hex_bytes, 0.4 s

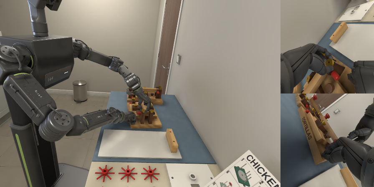R 7 571 824, 46 87 19, 53 -44 72, 0, tips 12 40 102, 20 40 105, 4 41 105, -8 36 47, -18 35 43. L 70 488 845, 0 100 0, -98 0 21, 14, tips 12 -22 104, 25 -48 104, 4 -49 104, -9 -33 53, -18 -33 48. Base. Camera 1469, 4 41 91, 100 -10 0

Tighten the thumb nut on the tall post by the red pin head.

800800800800800800FFF8148AB7B57D27AC7CF8017AD7D18028067F07FD7FB807800800800800800800FE580780280A80381A7F78017EF8138027FE7E27F98007E5800800800
